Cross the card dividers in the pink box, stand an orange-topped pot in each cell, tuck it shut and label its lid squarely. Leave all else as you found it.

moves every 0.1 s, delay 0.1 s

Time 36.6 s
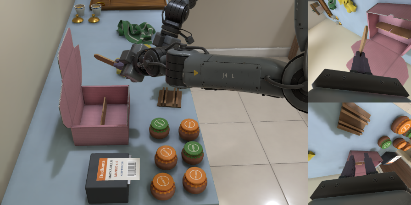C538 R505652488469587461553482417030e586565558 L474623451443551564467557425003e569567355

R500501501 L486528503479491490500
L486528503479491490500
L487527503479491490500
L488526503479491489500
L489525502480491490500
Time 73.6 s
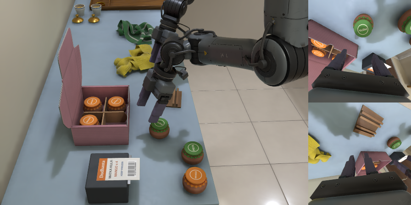C538 R503652502468587463549482415030e587565568 L499655431466592482548501412076e565573382

L535502458499478500500e524490486
L535502458500478500500e526488487
L535502458500478500500e527487486
L536502458500478500500e527485487
L536502459499479500500
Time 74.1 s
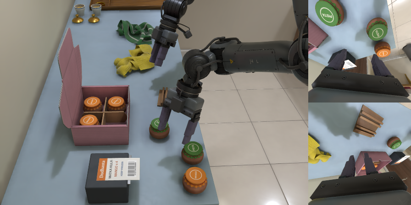C538 R503652502468587463549482415030e587565568 L518656408476592469580501440076e579567374

L534504460499480500500
L526512468500483500500
L517519476500489500500
L508520487500495500500
L502517494500498500500
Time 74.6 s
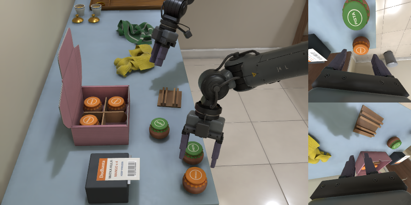C538 R503652502468587463549482415030e587565568 L533662391487592463594500467076e592559370

L499509499
hold
L500500500
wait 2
L500505499
L499510497
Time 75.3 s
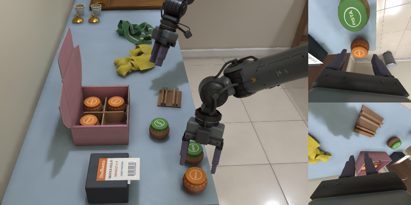C538 R503652502468587463549482415030e587565568 L533666390487592463595500468076e592560372

L498512497
L498513496
L499511496
L499508497
L499505498
